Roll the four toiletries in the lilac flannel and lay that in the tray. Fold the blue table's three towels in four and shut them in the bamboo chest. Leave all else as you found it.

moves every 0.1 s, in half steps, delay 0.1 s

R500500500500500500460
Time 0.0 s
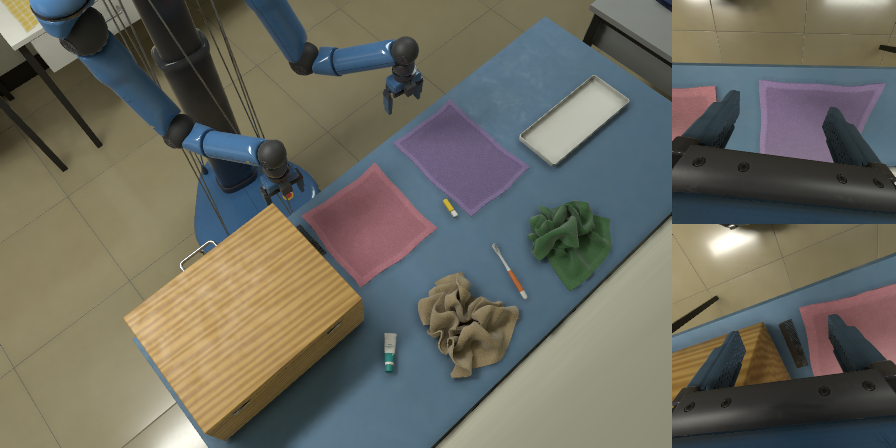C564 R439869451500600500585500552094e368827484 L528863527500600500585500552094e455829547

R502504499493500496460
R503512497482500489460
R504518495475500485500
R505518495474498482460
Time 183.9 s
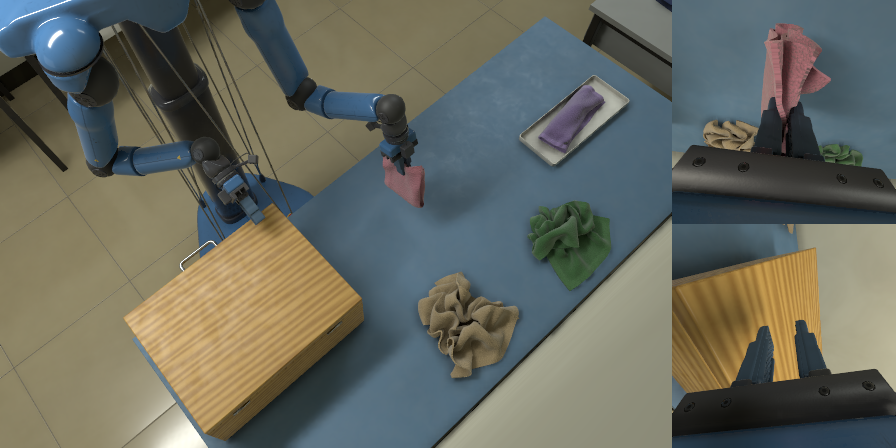C564 R426838415558545432529411466027e314829462 L524856461517596479576501565012e451830514

B487449500
B488451501
L499498502501500498500 B488453501
L502500501 B489456500
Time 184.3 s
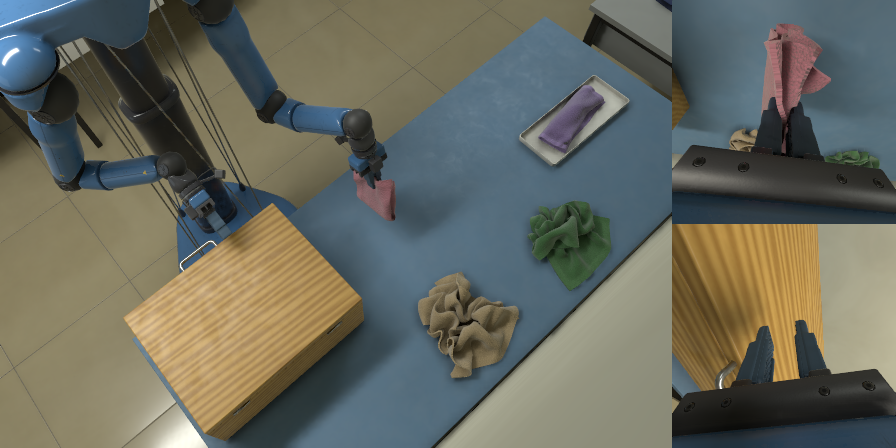C564 R405838405558545433529411466027e293829452 L503856451518596479576500565012e430830503

B490460500
B491464501
B492468501
B493472500
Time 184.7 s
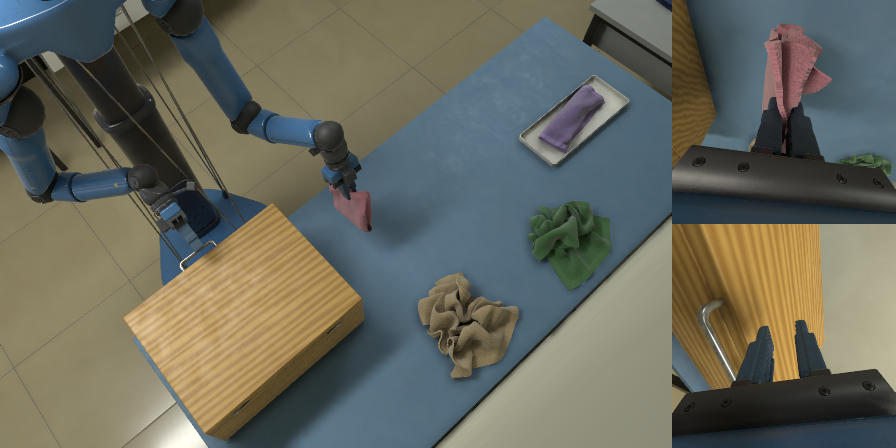C564 R388838396558545433529411466027e276828444 L486856443518596479576500565012e413830495

B495478500
B496483500
B497489500
B498494500
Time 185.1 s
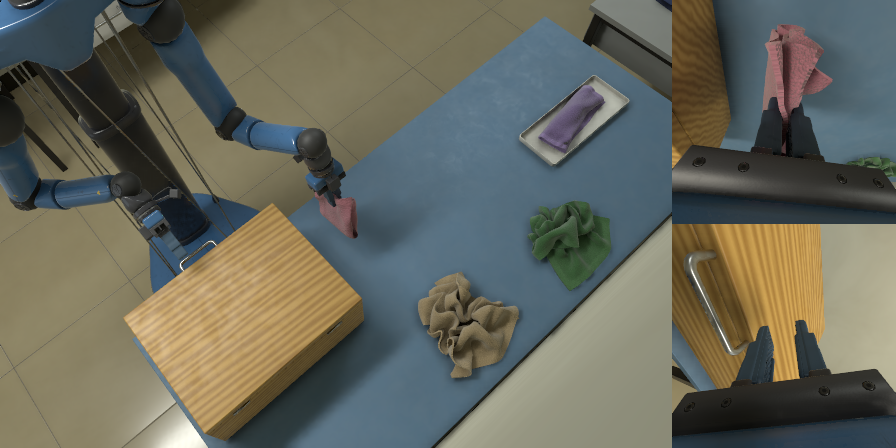C564 R378838392559545433529411466027e267828439 L476856438518596479576500565012e404830491

hold
hold
hold
hold
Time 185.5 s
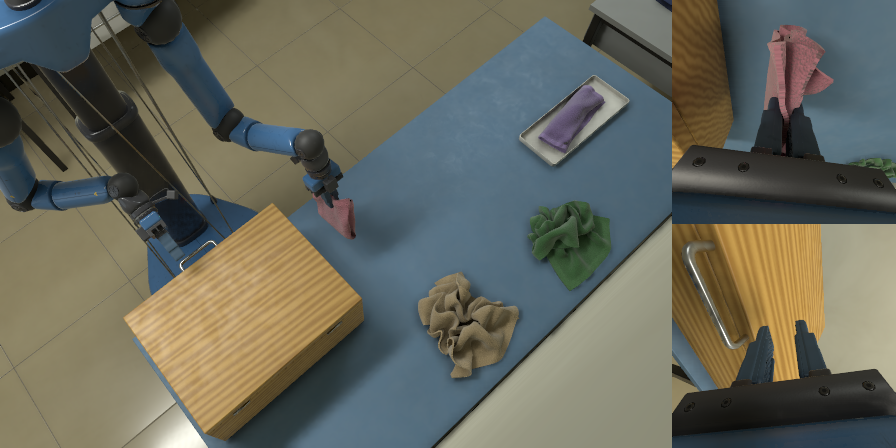C564 R377838391558545433530411466027e265828438 L475856438518596479576500565012e402830490

L498498499
hold
hold
hold
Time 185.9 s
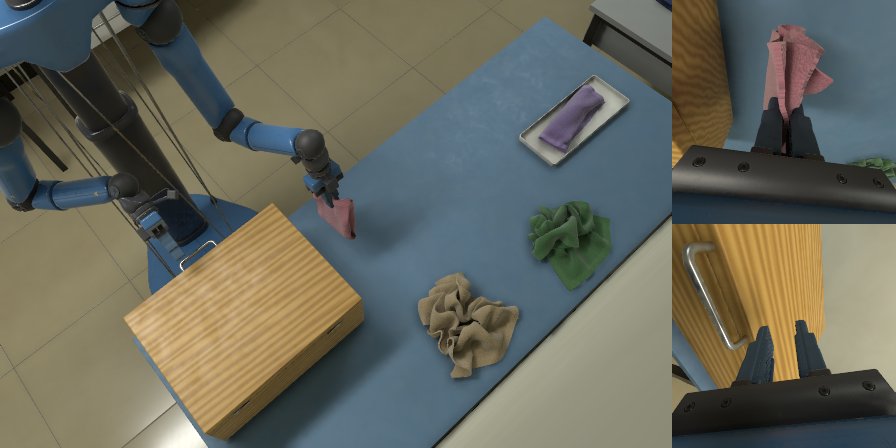C564 R377838391558545433530411466027e265829438 L475856438518596479576500565012e402830490

hold
hold
hold
hold
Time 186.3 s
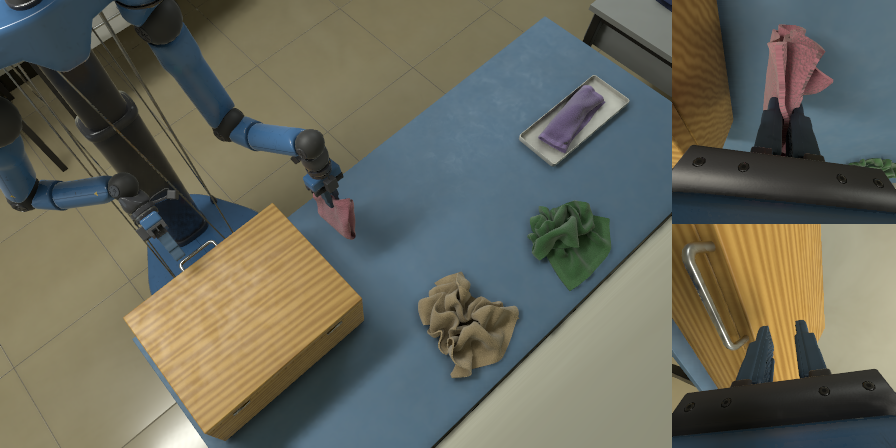C564 R377838391558545433530411466027e265829438 L475856438518596479576500565012e402830490

hold
hold
hold
R498510522505500505503
R495520542510502509500
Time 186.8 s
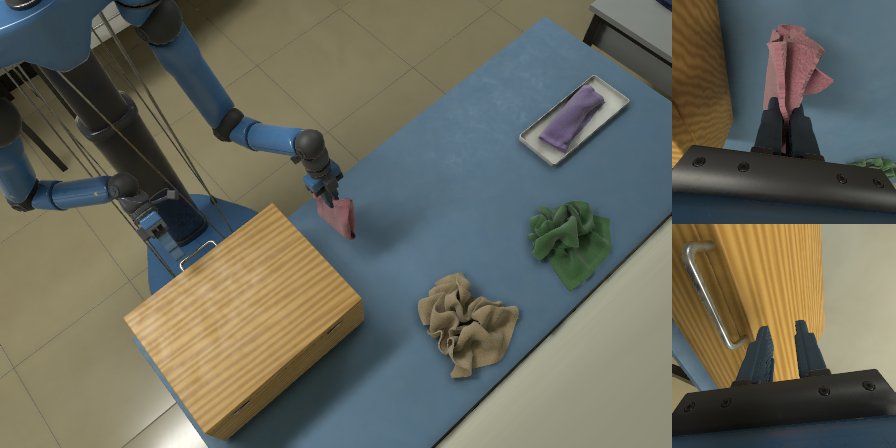C564 R377838391558545433530411466027e265829438 L475856438518596479576500565012e402830490

R495526546512502510500
R497528543512502510500
R498528537
R500530529503500503500
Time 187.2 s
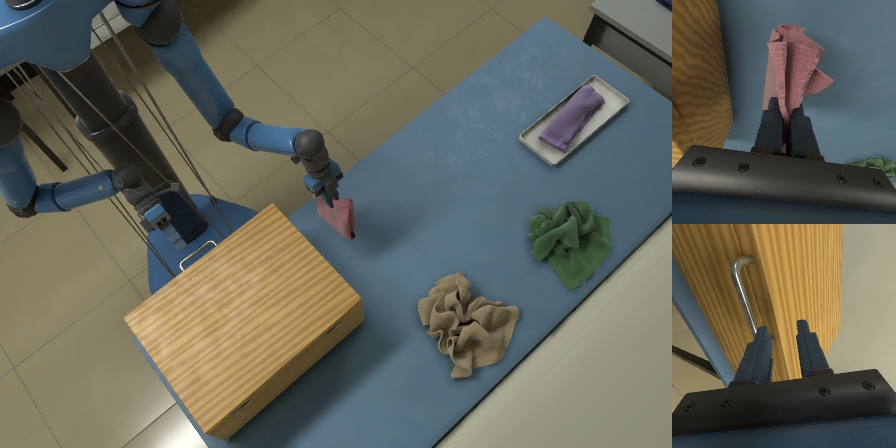C564 R376843401554554436535416458030e267829433 L475856438518596479576500565012e402830490

R501534525
R502532521
R503518513
hold
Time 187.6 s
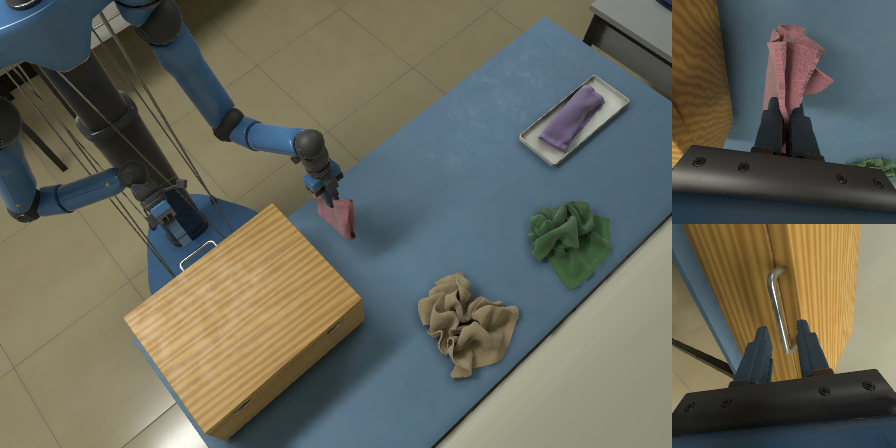C564 R377849406553556436536417457030e268829430 L475856438518596479576500565012e402830490

R500500500
hold
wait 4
R498500501
hold
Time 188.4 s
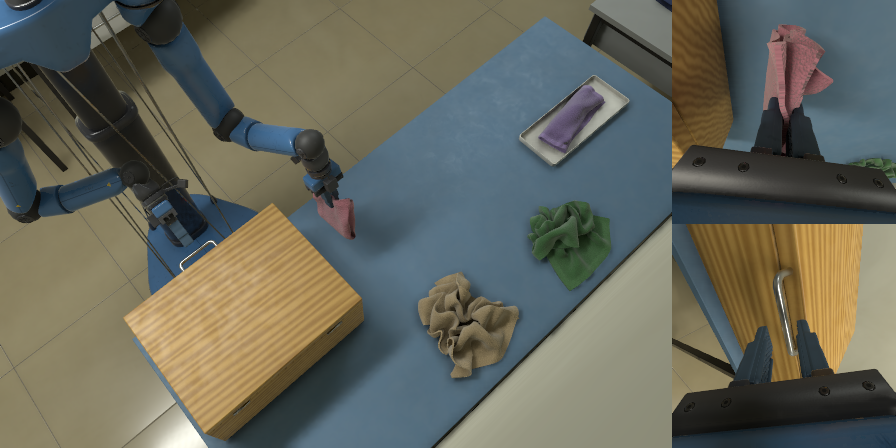C564 R377851407553556437536417457030e268829430 L475856438518596479576500565012e402830490

hold
R500498500
R507504491
R516516480
R521524470500500500497
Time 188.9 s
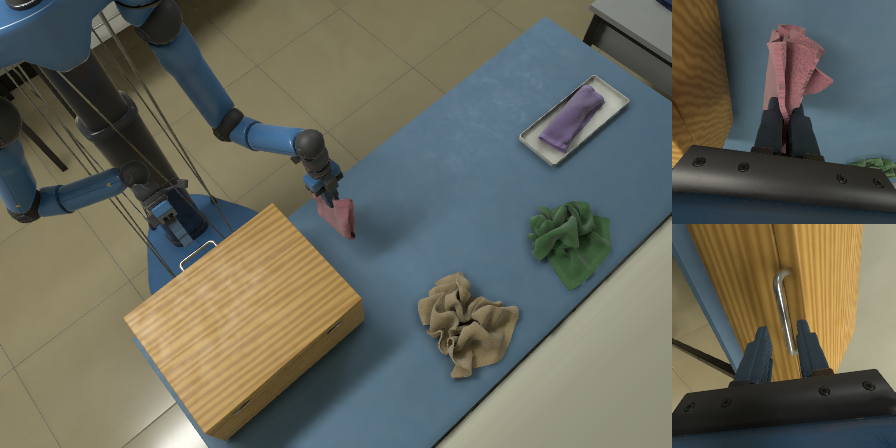C564 R377851406553556437536417457030e268829430 L475856438518596479576500565012e402830490

R523524469
R519520476
hold
hold
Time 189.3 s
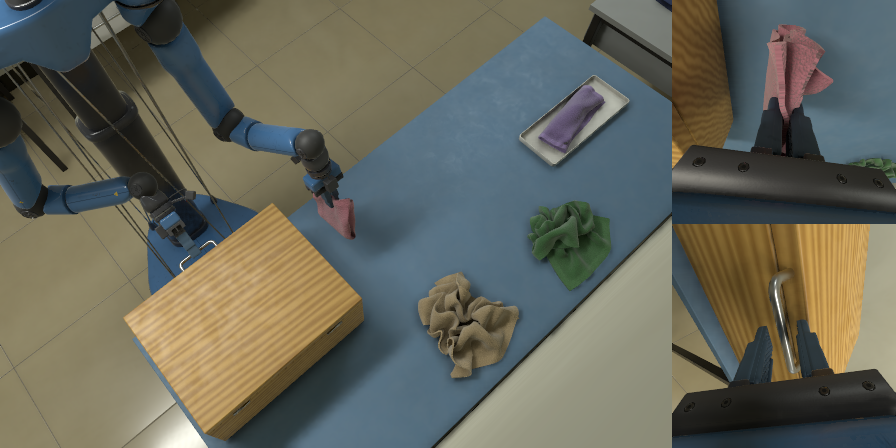C564 R382856400553556437536417457028e271830434 L475856438518596479576500565012e402830490

hold
hold
hold
hold
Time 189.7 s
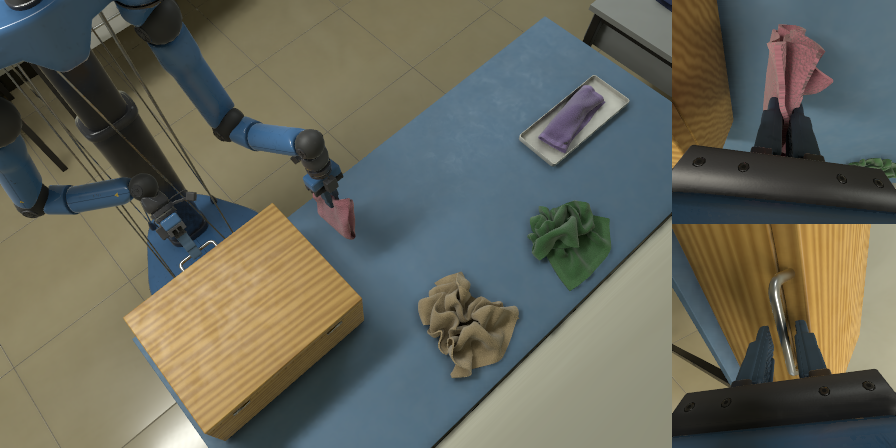C564 R382857400553556437536417457027e271831434 L475856438518596479576500565012e402830490

R500500500500500500494
hold
hold
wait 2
R500500500500500500494
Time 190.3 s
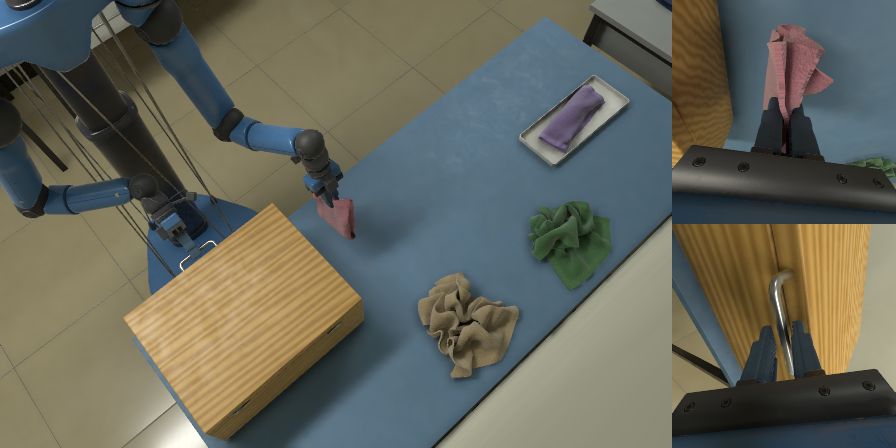C564 R382857400553556437536417457021e271830434 L475856438518596479576500565012e402830490

hold
R500498500500500500495
hold
R498502501500500500497
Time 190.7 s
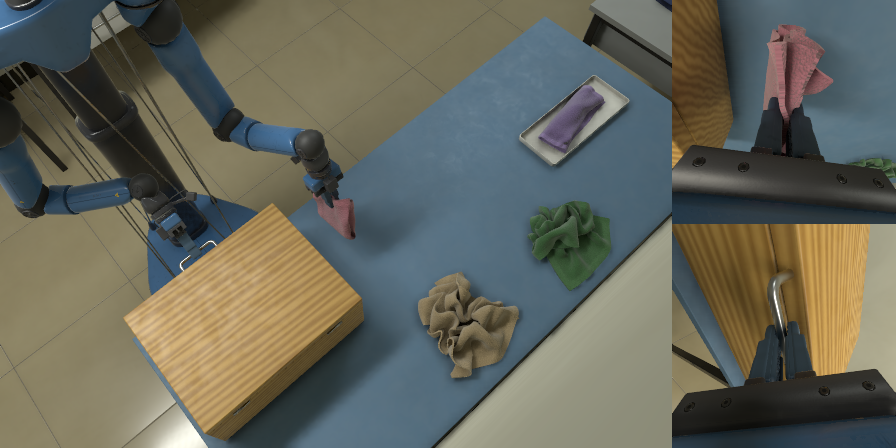C564 R382856400553556437536417457010e271831434 L475856438518596479576500565012e402830490

hold
R498502501500500500497
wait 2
R498494501501502498500
R500486500499502498500
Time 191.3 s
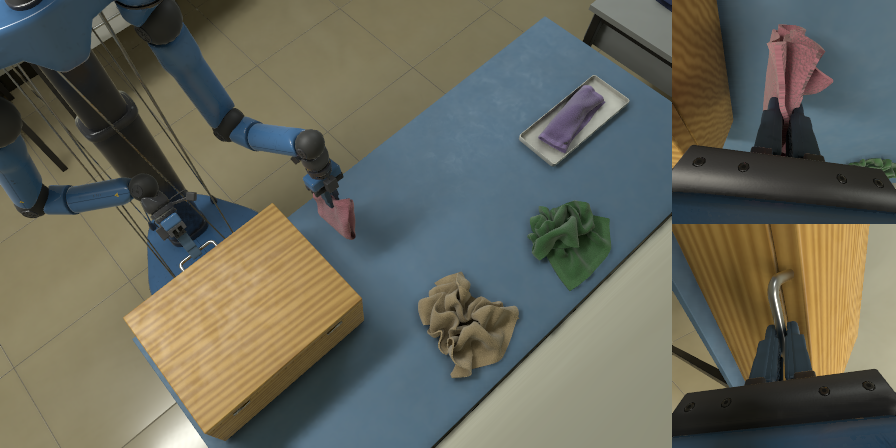C564 R382856400554555436536417458010e271830434 L475856438518596479576500565012e402830490

R500474500495502495500
R501462498494502492500
R502456499492500492500
R503450497491500489500
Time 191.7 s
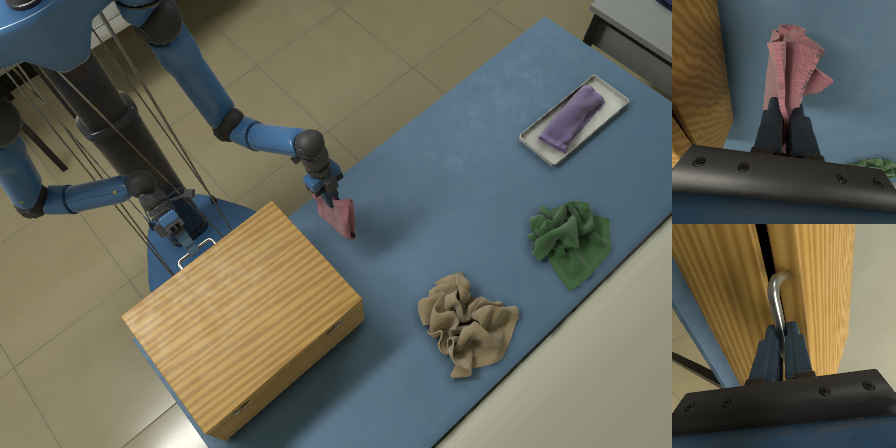C564 R382851400555551434534414461010e271830434 L475856438518596479576500565012e402830490

R506440493489502489500
R507432491487502488500
R509432490487500486500
R510438488489500489500
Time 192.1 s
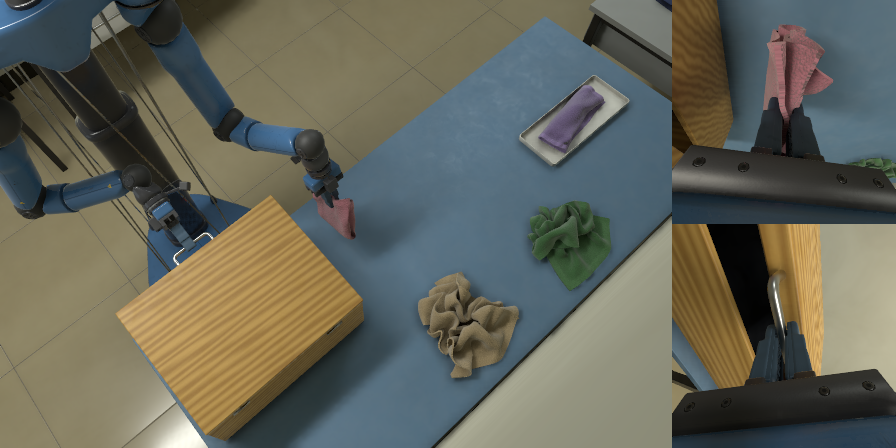C564 R384838398559541430527409469010e271830433 L475856438518596479576500565012e402830490

R507460491492502492500
R503484497
hold
hold
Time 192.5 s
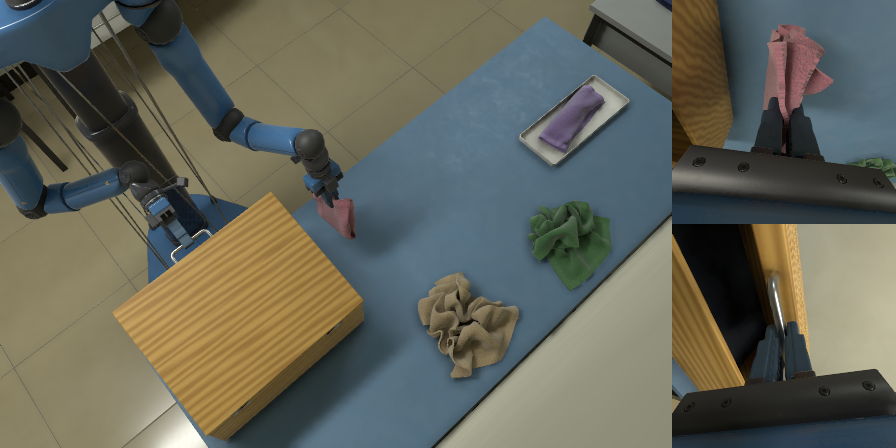C564 R385831397560535428523406473010e272831434 L475856438518596479576500565012e402830490

R509466490493500494500
R516432481489500489500
R522414473485500486500
R527408468485500486500
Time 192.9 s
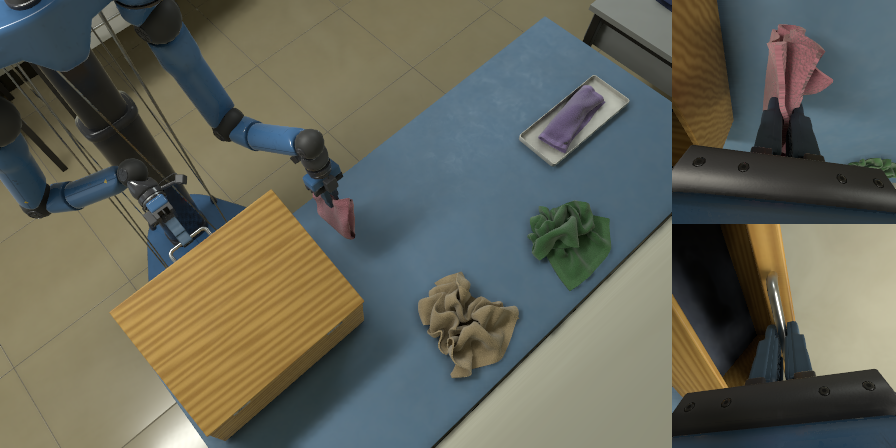C564 R387821395562528427518404479010e274831434 L475856438518596479576500565012e402830490

R530410465488500490500
R533412463490500491500
R534416460491502493500
R537418456491500493500
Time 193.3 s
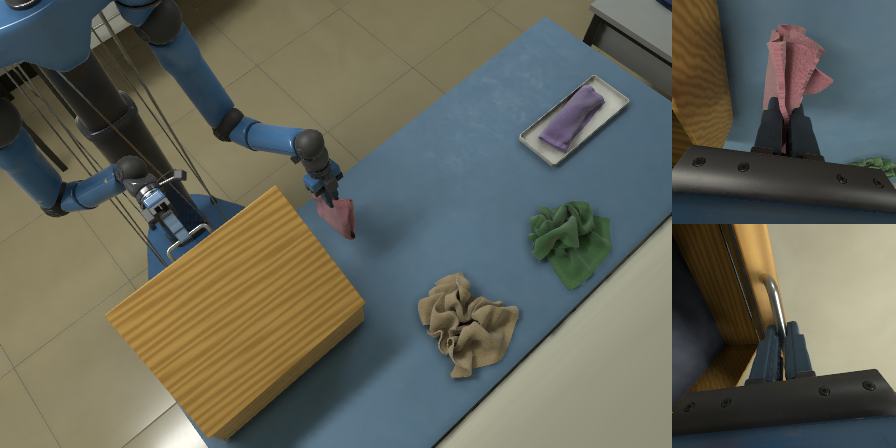C564 R393802387564517425511402487010e286834436 L475856438518596479576500565012e402830490

R540422453
R542426452
R544430448
R546434446
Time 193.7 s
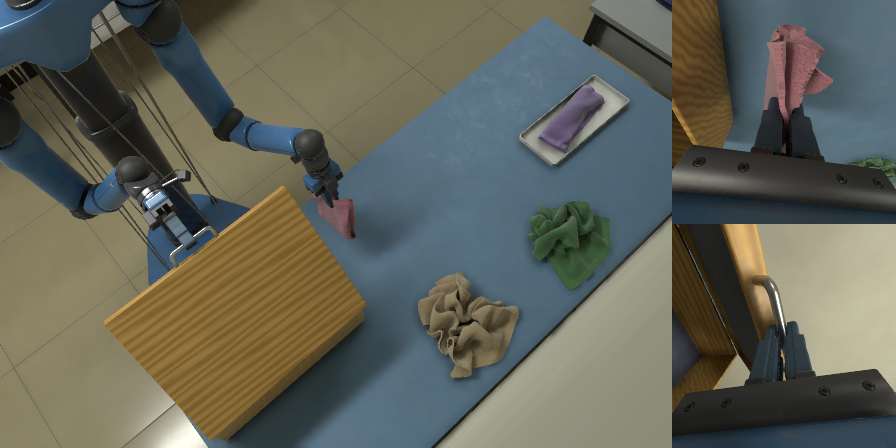C564 R402785376564514425509401489010e307834433 L475856438518596479576500565012e402830490

R549438443499500502500
R550442441501500502500
R551446437501500502500
R553450436501500504500
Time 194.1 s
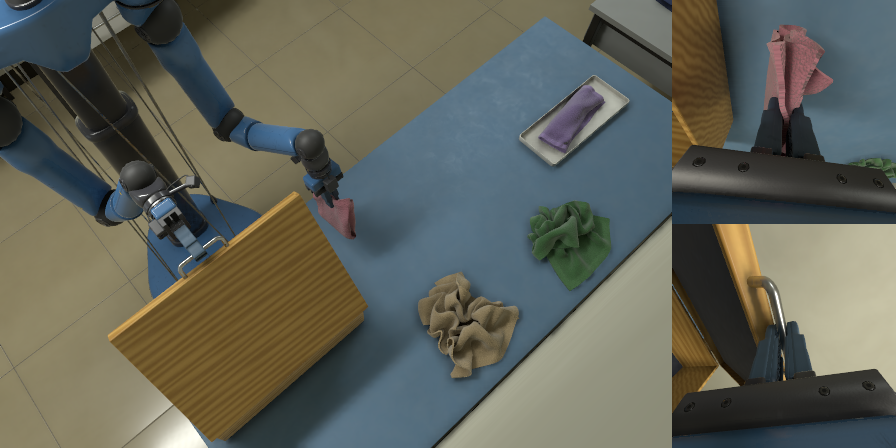C564 R413772364564516425510401487010e329828425 L475856438518596479576500565012e402830490

R554454434503500505500
R555458434503500503500
R556464432501500502500
R557468431501500504500
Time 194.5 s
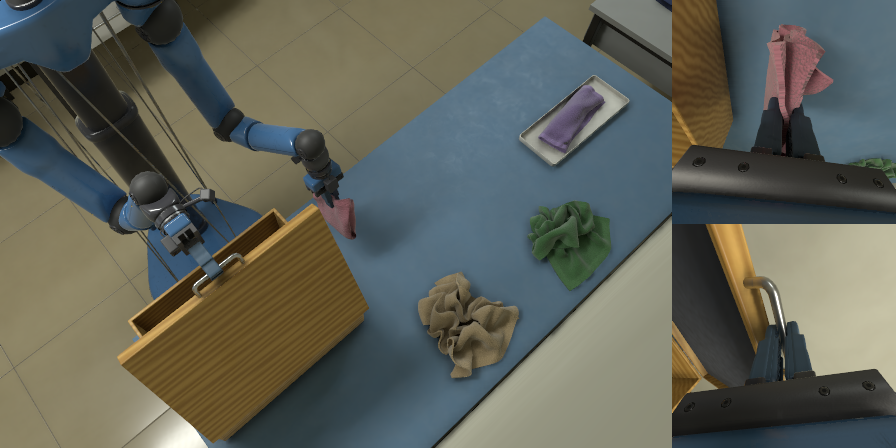C564 R426763349563521425513402484010e345817413 L475856438518596479576500565012e402830490

R557474429503500505500
R557478429503500505500
R552484433503500505500
R548488439505500505500
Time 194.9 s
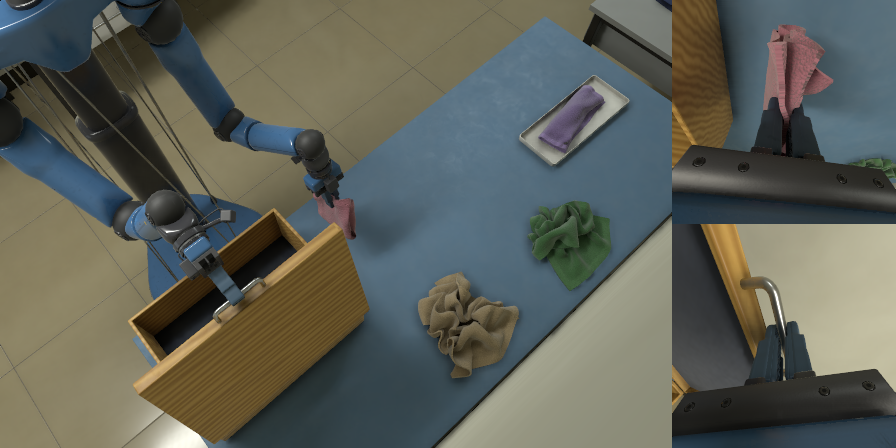C564 R439758333562526426516403480010e356805403 L476856438518596479576500565012e402830490

R543492443503500505500
R536494452501500502500
R518496472499500502500
hold
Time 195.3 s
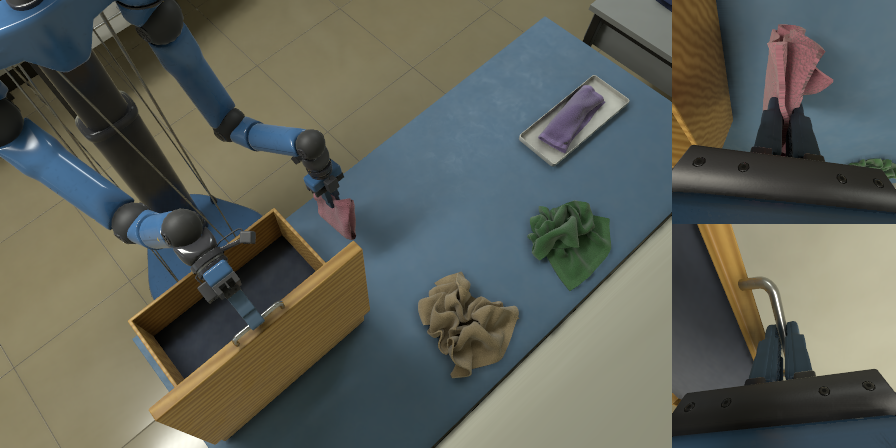C564 R449757322561531427519405476010e362793396 L476856438518596479576500565012e402830490

hold
hold
hold
R494496498
R497496495
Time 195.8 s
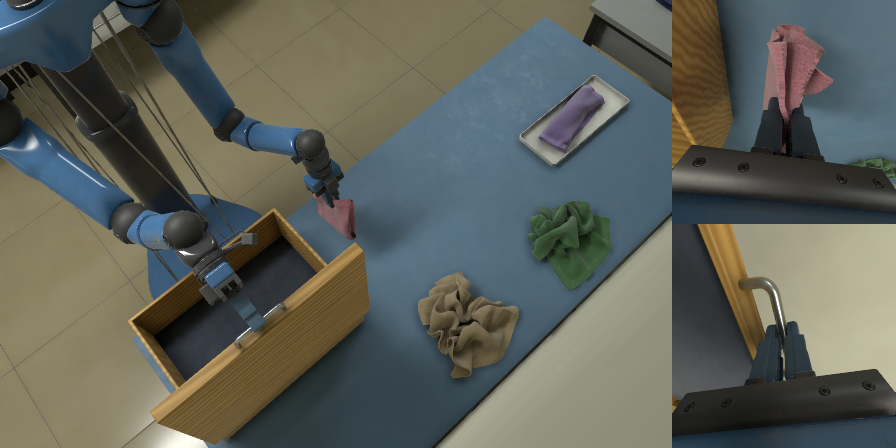C564 R449757322561531427520405476010e362792395 L476856438518596479576500565012e402830490

R500496492500500500500
R500496492
R500496492
R502496492498500501500
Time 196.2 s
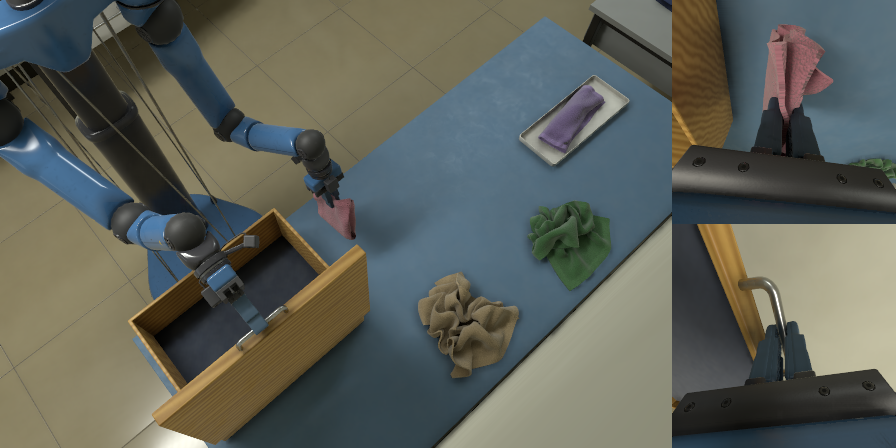C564 R451757320561532428520405475010e363791394 L476856438518596479576500565012e402830490

R502496492
R502496492500500500500
R502496492
R502496494
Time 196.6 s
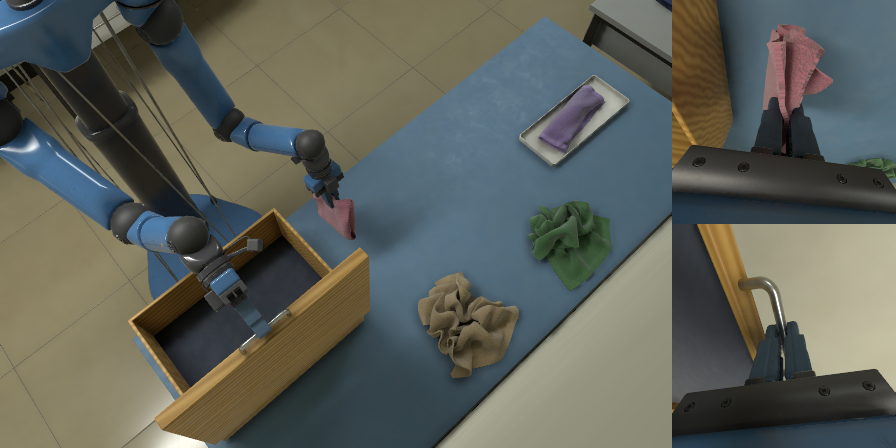C564 R452757318561533428521405475010e364789393 L476856438518596479576500565012e402830490

R502496494498500499500
R502496492
R502496492
R502496492499500502500
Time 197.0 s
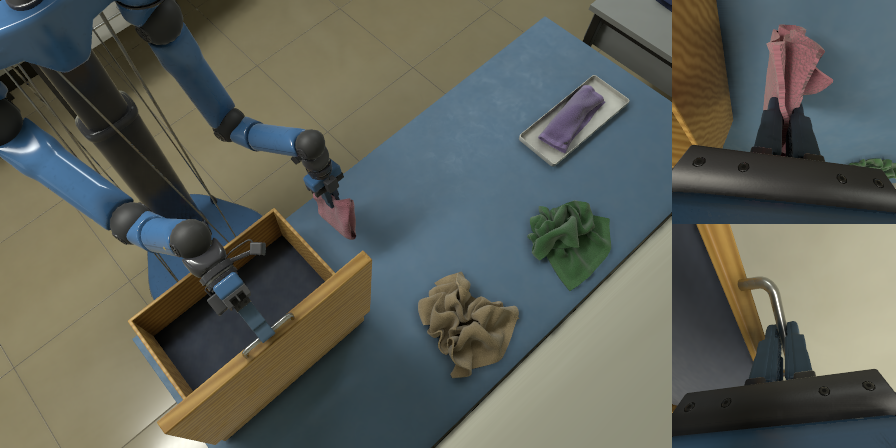C564 R454757317561533428521406474010e364787393 L476856438518596479576500565012e402830490

R502496492
R502496494
R502496494
R502496492498500499500
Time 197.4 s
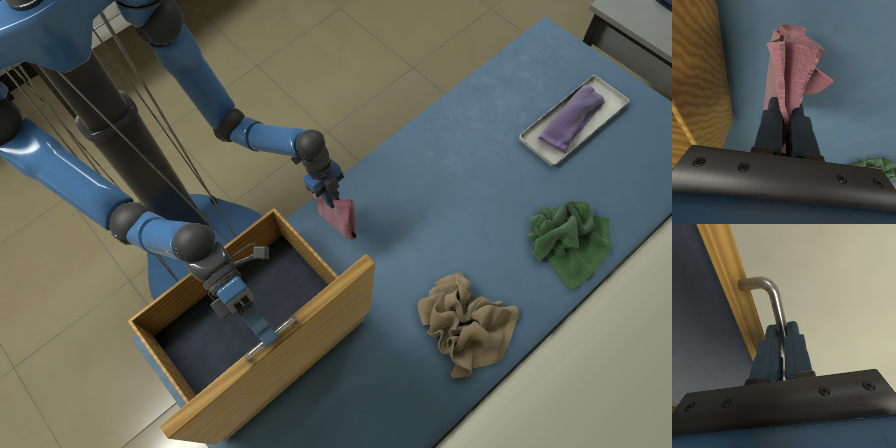C564 R455757315561534428522406473010e365785392 L476856438518596479576500565012e402830490

R502496492
R502496492
R502498492
R502498492499500502500
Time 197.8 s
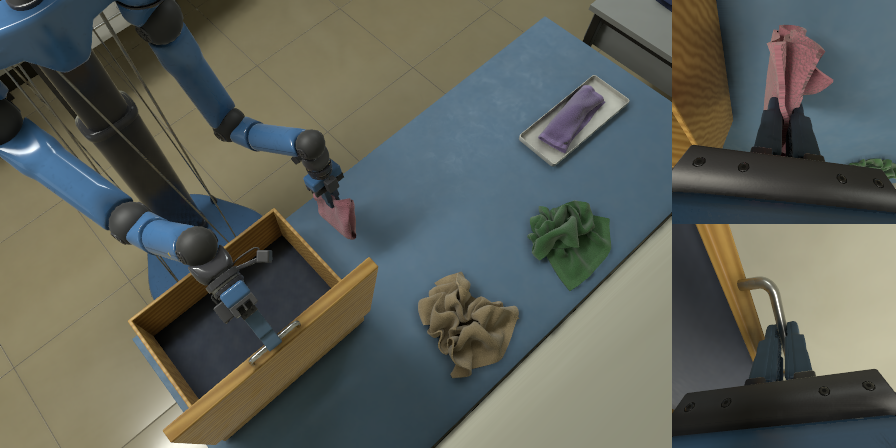C564 R457758313560535428522406473010e366783391 L476856438518596479576500565012e402830490

R502498492
R502498492
R502496492
R502498492
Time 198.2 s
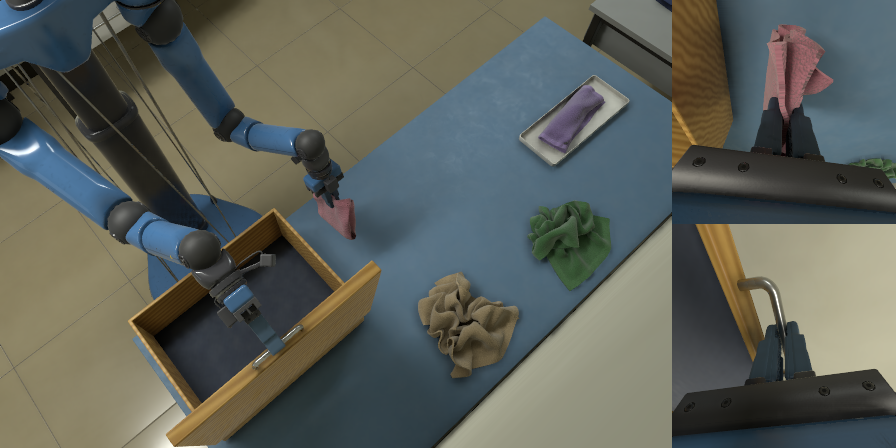C564 R459758311560536429523407472010e367780390 L476856438518596479576500565012e402830490

R502496492498500499500
R502498492500500500500
R502498492
R502498492
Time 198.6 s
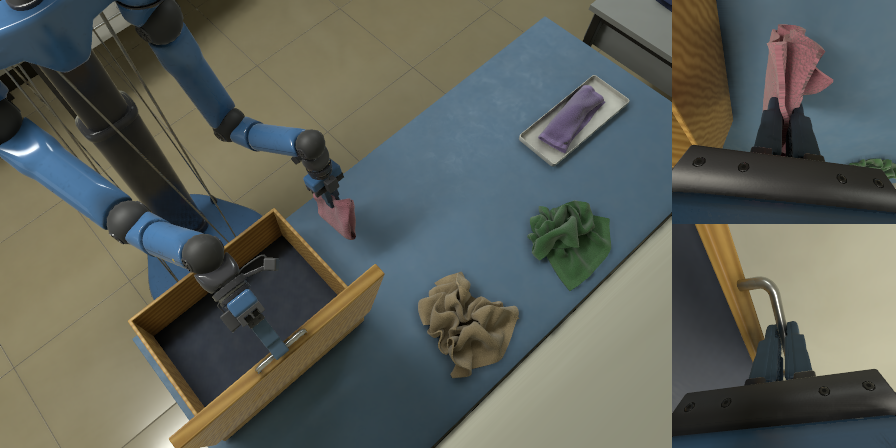C564 R460758309560537429523407472010e367778389 L476856438518596479576500565012e402830490

R502498492498500501500
R502498492
R502498492500500500500
R503498490
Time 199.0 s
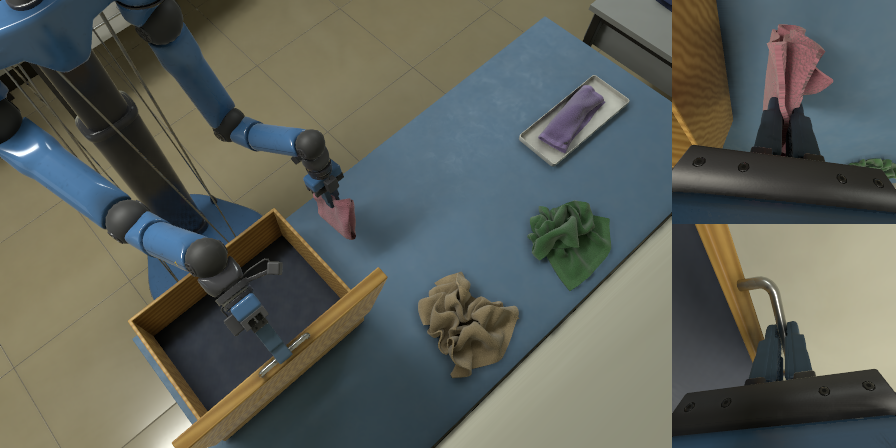C564 R462759307560537429524407471010e368775388 L476856438518596479576500565012e402830490

R503498490
R496496501500500500500
hold
R496496501498500499500
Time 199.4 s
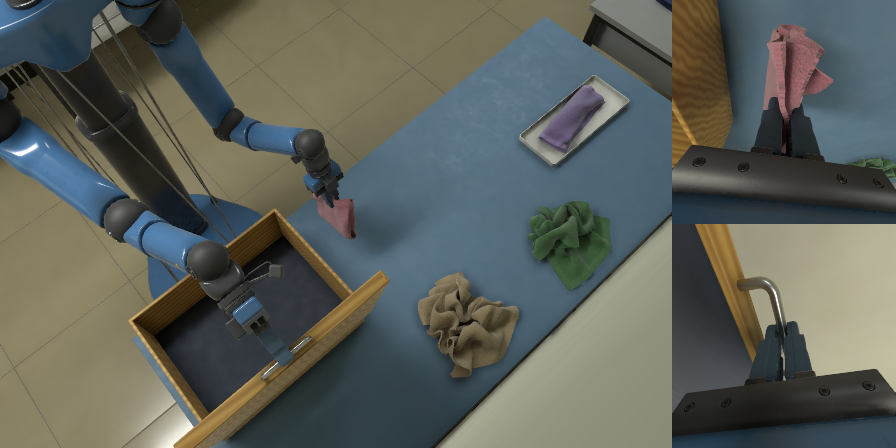C564 R462759306560538430524408470010e368773387 L475856438518596479576500565012e402830490

hold
hold
hold
R495496503500500500500
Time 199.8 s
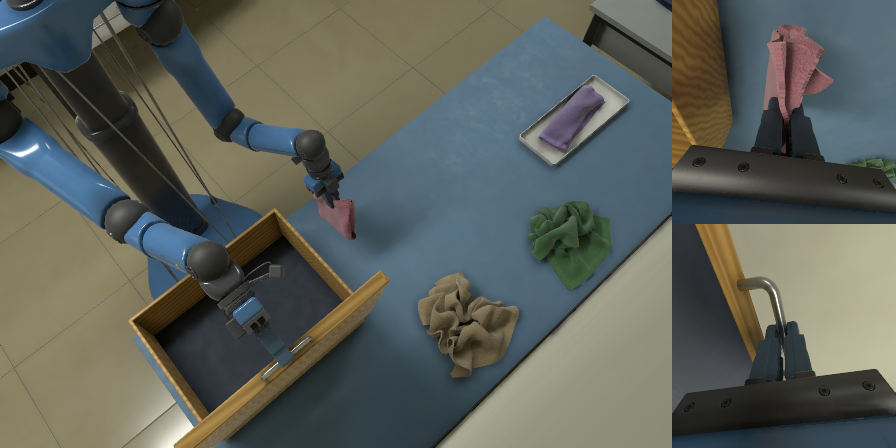C564 R463759306560539430524408470010e368773387 L476856438518596479576500565012e402830490

R496496501
hold
hold
R495496503498500499515
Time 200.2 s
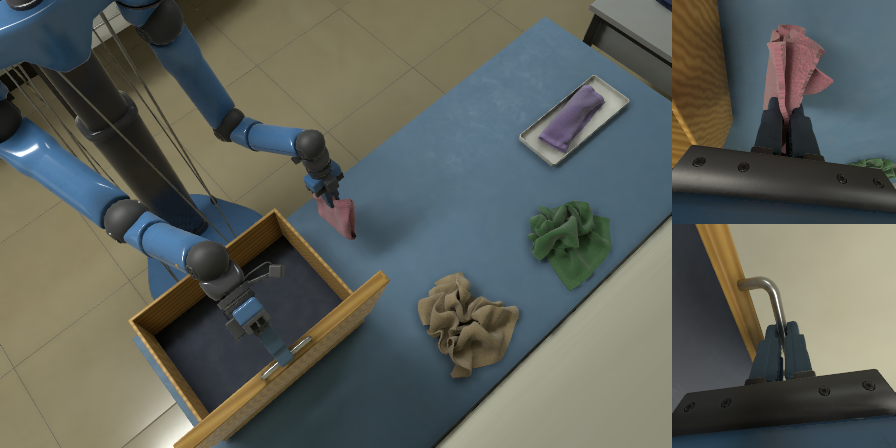C564 R462759306560539430525408470010e368773387 L476856438518596479576500565012e402830490

R496496501
hold
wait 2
R499506504500500500500
hold
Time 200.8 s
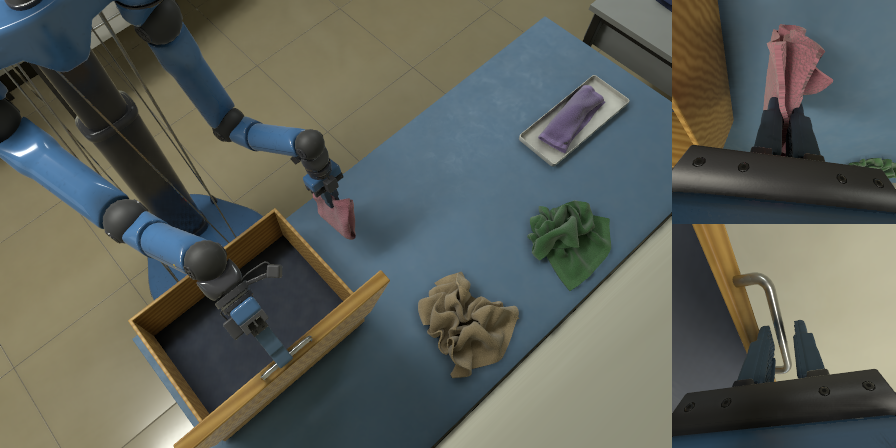C564 R462758306560538430524408470025e368773387 L475856438518596479576500565012e402830490

hold
hold
R491494510498500499500
R477486525
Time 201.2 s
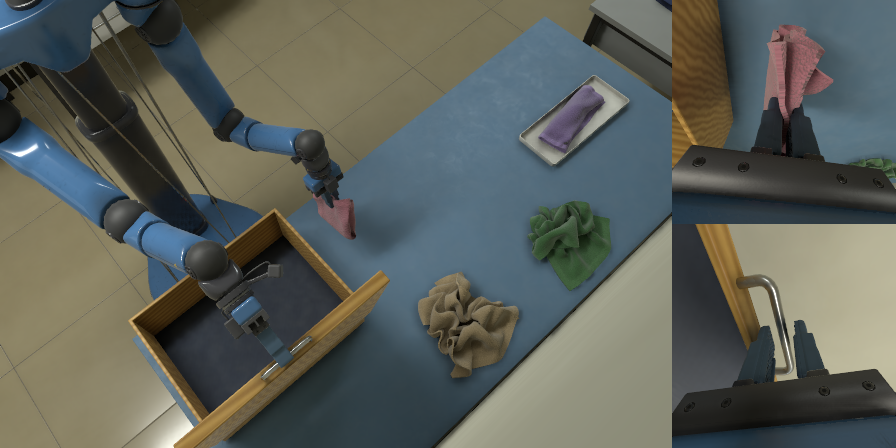C564 R462759306560538430524408470025e368773387 L475856438518596479576500565012e402830490

R470482535
R468480539
R478484527
R491494510
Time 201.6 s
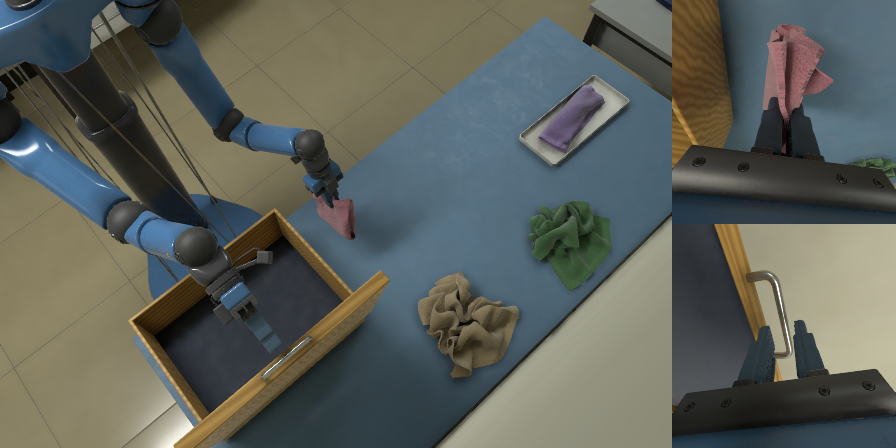C564 R456755313560537429524407471025e367780390 L475856438518596479576500565012e402830490

R498498501
hold
R498500499500500500503
R475508499498496508500 L499480496499500498500
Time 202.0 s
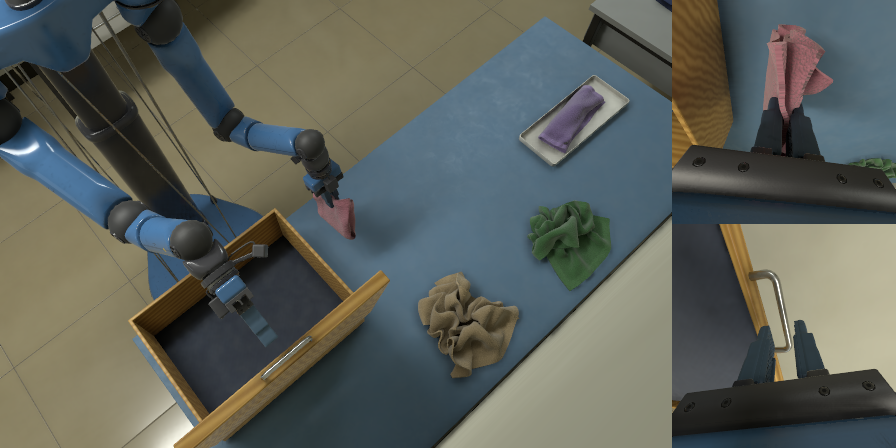C564 R455755314560538429524407471025e367781390 L475856438518596479576500565012e402830490

R442518500493492517505 L502450486495500495500
R418526502492488523500 L501430480492500492500
R411528500493486527500 L500428477492500492500
R411528498493488527500 L500430477492502492500
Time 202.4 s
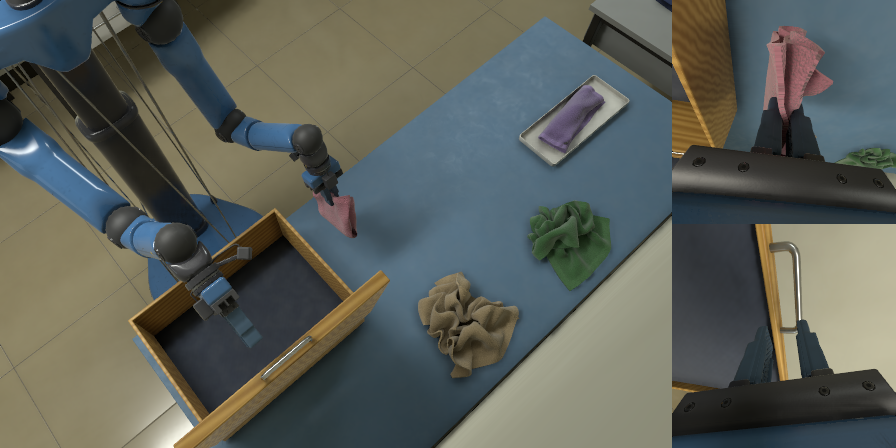C564 R445758315559541431536410476030e362788389 L476847436521595475576500565012e404829489

R413530501493488525504 L501432475492502492500
R414530503493488527500 L499438475492500492500
R415530501493488527500 L494442469492500492500
R413530499493486527500 L484454460
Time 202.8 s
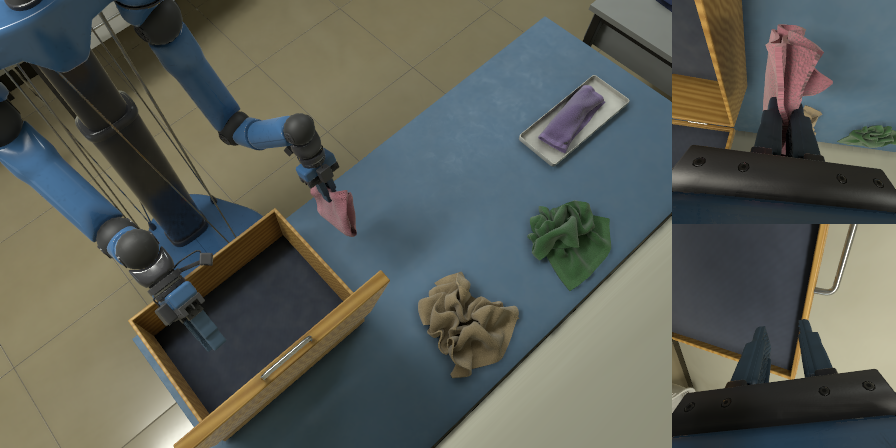C564 R425765315557549434555417486034e353797388 L476832430526591469576500565012e408827485

R412532496493486527504 L474464453
R412534494493486527500 L464474444
R415536493491482525500 L459482439502500501500
R415536491487480523500 L456488436
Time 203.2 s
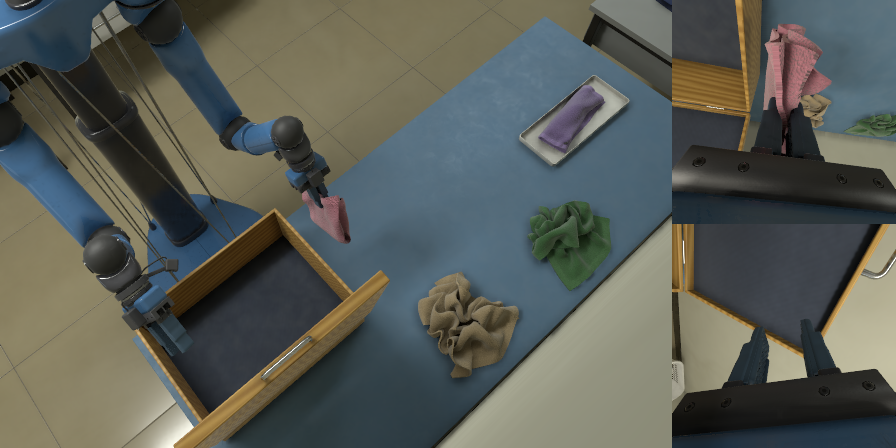C564 R407772315553556437571430497038e344804386 L470824420528590467576500565012e410825478

R416538489487478523503 L454490435502502501500
R416538489487478523500 L451492437502502501500
R416538489487478525500 L449494438502500501500
R416538487487480523500 L448500440501500502500
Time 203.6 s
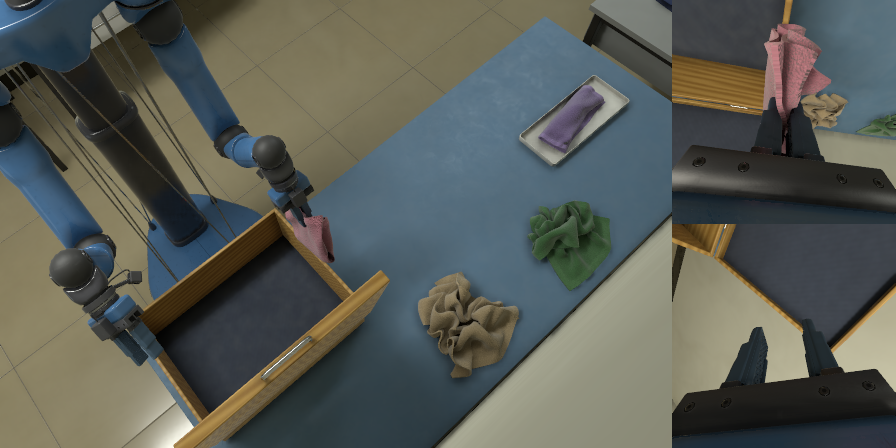C564 R390779313553559439580442513041e331811385 L461822408527591468577500564012e407823470

R418538488487480523504 L446504441503500505500
R418540488487478523500 L445506443502500507500
R416540487487478523500 L442508447502502507500
R416538487487478523500 L442508449502502507500
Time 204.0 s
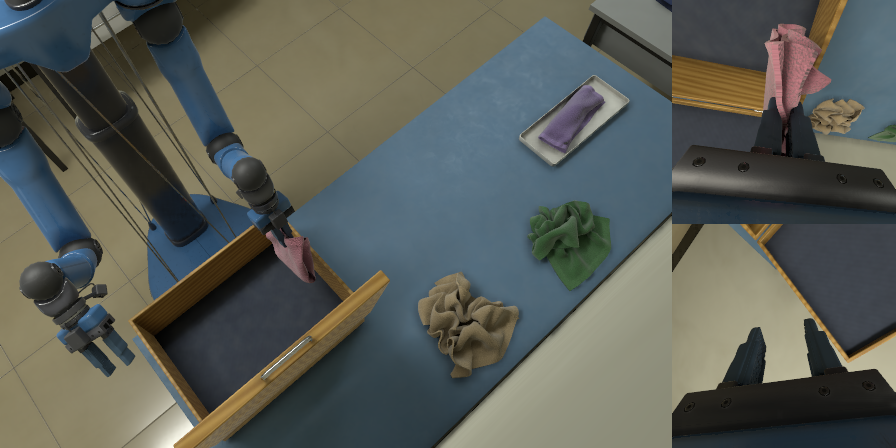C564 R370789310551563442586462534045e320817386 L448823393524593470576501565012e404820463

R416538489487480523503 L440508448504500509500
R416540489487480525500 L439510450504500509500
R418540488487478525500 L441510450504502507500
R416538487487478523500 L442510449502502507500
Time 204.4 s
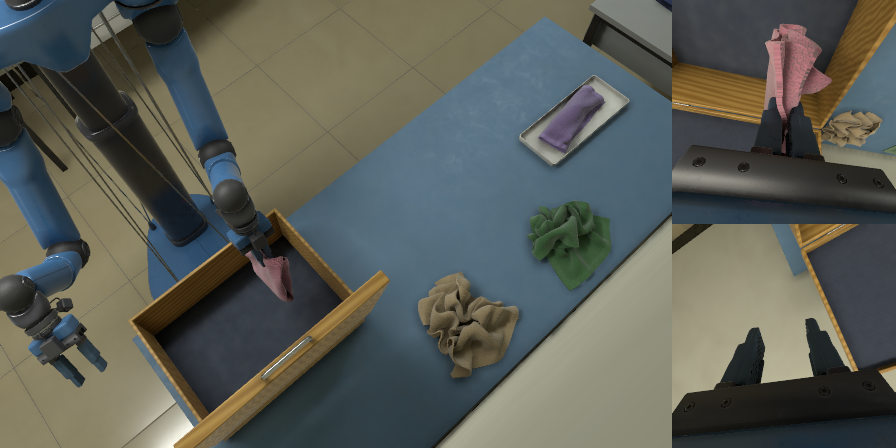C564 R351798308549567444584482551048e309821389 L435825381517595473576504564012e400818456

R416538487487480523500 L440508448502500509500
R440528492491486518500 L441510450504500509500
R474512497496494507503 L442512449502500507500
R496502499499498502500 L444514449500500506500
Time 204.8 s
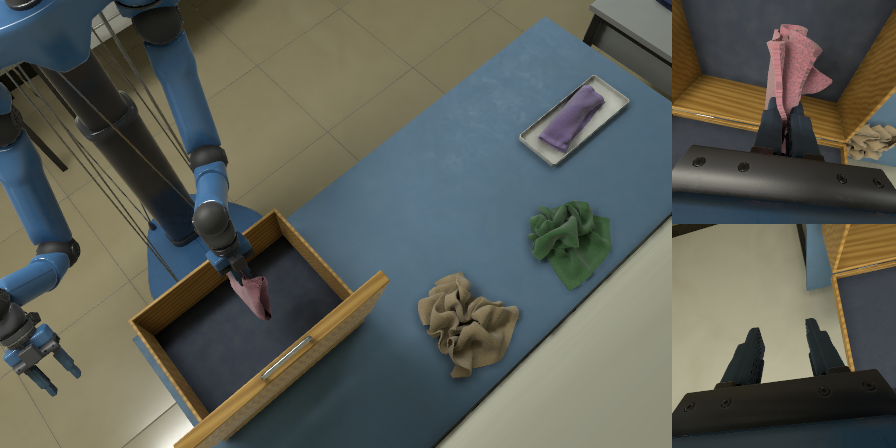C564 R335805305546570445577500564048e302823392 L421828370512596476576507564012e396814449

R502498501 L445516452500502508500
L445516452500502508500
L444518453500500508500
L442518453498500508500
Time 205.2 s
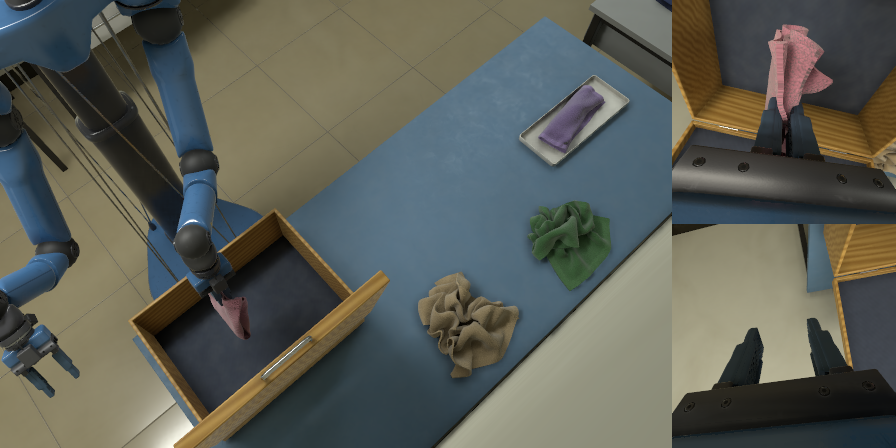C564 R334806305546570445576501565051e301823392 L409831359507597477576510564012e391809443

L442520453498502508500
L444518453498502508500
L444518453498500508500
L444520453498500508500
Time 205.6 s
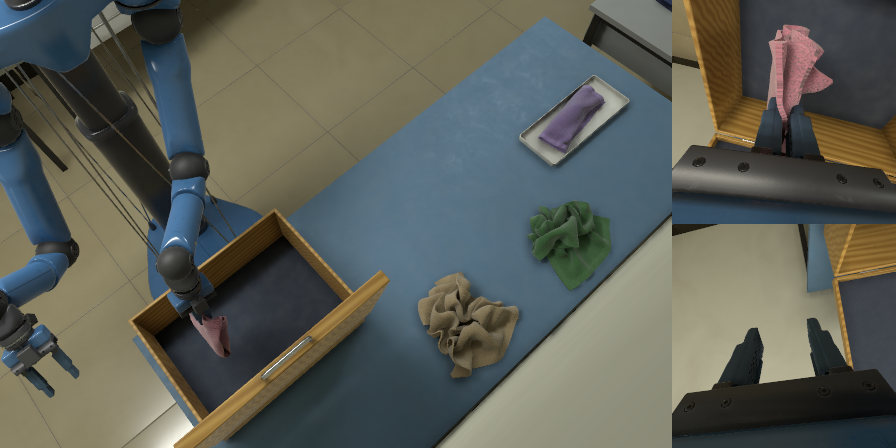C564 R334806305546570445576501564051e301823392 L396836349502597477576514563012e387804438

L444518453500502508500
L444518453500502508500
L445518452498500508500
L458512465496500505500
